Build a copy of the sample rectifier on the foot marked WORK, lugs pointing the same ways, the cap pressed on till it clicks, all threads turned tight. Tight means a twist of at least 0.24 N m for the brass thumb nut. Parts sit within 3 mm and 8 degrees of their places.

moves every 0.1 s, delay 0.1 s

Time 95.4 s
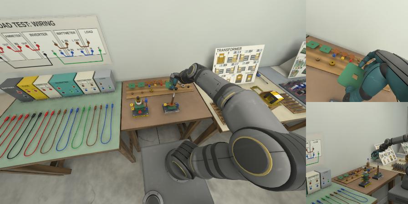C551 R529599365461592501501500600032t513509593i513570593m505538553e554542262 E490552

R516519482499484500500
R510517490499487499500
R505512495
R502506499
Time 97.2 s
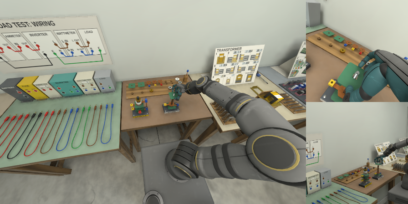C551 R533614360461592493483500599032t513509593i513570593m505538553e562545264 E490552

R500522500
R500525501
R500530501
R500534501
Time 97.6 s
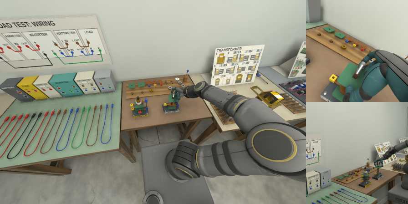C551 R533622360461592493483500599032t513509593i513570593m505538553e565546268 E490552

R500535501
R500531500
R500524500
R500515500
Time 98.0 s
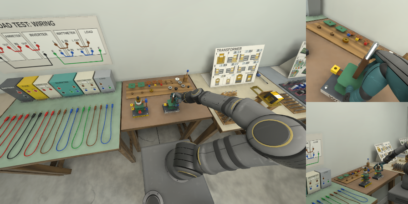C551 R533632360461592493483500599032t513509593i513570593m505538553e569548273 E490552

hold
hold
hold
hold
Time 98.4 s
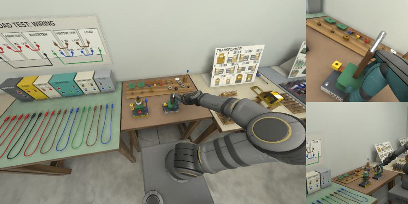C551 R533634360461592493483500599032t513509593i513570593m505538553e570549274 E490552

hold
hold
R500500501
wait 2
Ri500494499
Rt501504502i499497503
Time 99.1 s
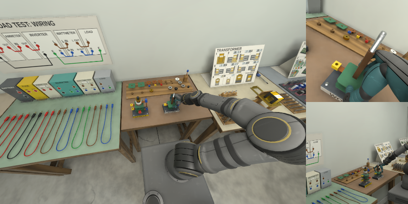C551 R533634360461592493483500599032t513509593i513570593m505538553e570549274 E490552

Rt500499508i499507510m500500503
Rt500490511i499515511m500500505
Rt499482509i499521507m500498507
R499501501t496484504i501509503m500499507
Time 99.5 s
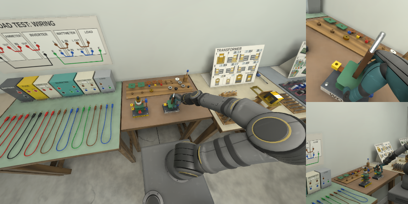C551 R533634360461592493483500599047t514500603i511585604m505537557e570549274 E490552

Rt500489500m500500505
Rt500495499i501500500
hold
R501498501t500503501i500498501
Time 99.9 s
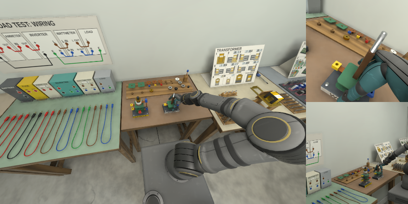C551 R533634360461592493483500599059t513490603i513586605m505537562e570549274 E490552

R508491504t500509501i500493500
R516484510t500511501i500488500
R521483525t500512500i500489500
R521487541t500511500i500489500
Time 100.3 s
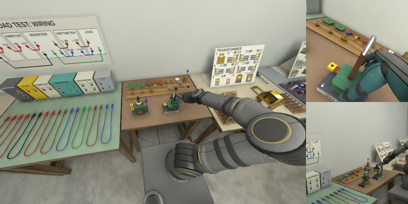C551 R537631363461592493483500599043t513500605i513575605m505537562e570548274 E490552

R515496556t500511500i500495500
R508504563t500506500i500495500
R503511565t500504500i500497500
R500513566t500499500i500498500
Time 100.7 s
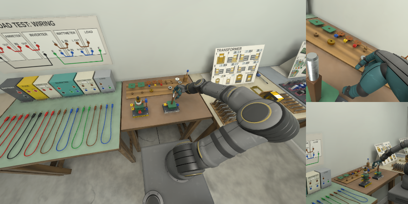C551 R540630382461592493483500599030t513510605i513568605m505537562e572553290 E490552

R499514564t500505500i500494500m500500499
R499513561t500499500i500499500m500500501
R499512552t500505500i500495500m500499500
R500510540t500500499i500502500m500500501
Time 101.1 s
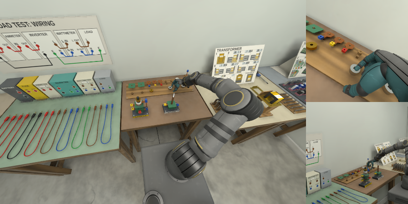C551 R540634402461592493483501599027t513511605i513565605m505537562e572563307 E490552

R500507524t500501500
Rt500499500
R500501504
hold
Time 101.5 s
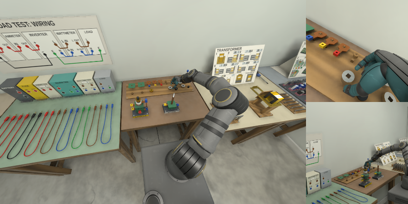C551 R540636407461592493483500599027t513512604i513567605m505537563e571567312 E490552

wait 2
R495505504
R491511507
R490519507
R493522505
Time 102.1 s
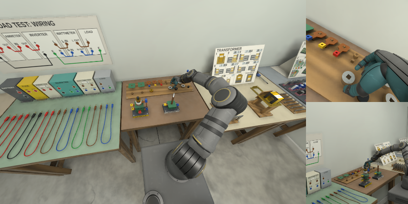C551 R538638409461592493483500599027t513512605i513567605m505537563e570568315 E490552

R497517502
hold
hold
hold
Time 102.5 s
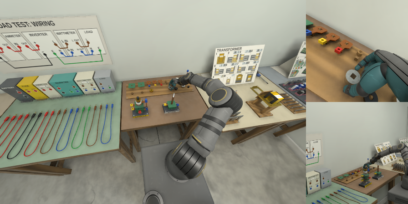C551 R537643410461592493483500599027t513512605i513567605m505537563e571571316 E490552

hold
Rt500506500i500494500
Rt500512500i500489500
Rt500504500i500496500m500500499
Rt501508499i501493499m500500498
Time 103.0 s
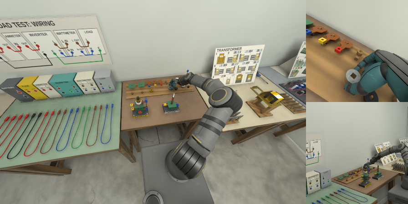C551 R537643410461592493483500599017t513518605i513560606m505537562e571571316 E490552

Rt500501499i500496499m500499500
Rt501506499i501492499m500500499
Rt500509498i501489497m500500497
Rt500511498i501489498m500500497
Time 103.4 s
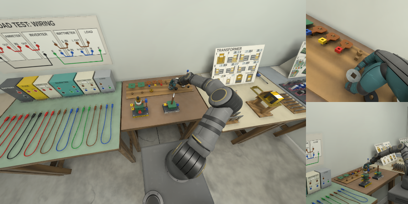C551 R537643410461592493483500599016t513518604i513558605m505537561e571571316 E490552

Rt501512498m500500497
Ri501490498m500500497
hold
Rm500500497
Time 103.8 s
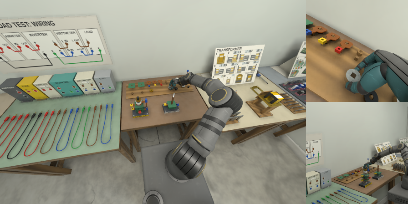C551 R537643410461592493483500599015t513519604i513558605m505537557e571571316 E490552

R500500500
hold
R500494499m500500498
R500484496
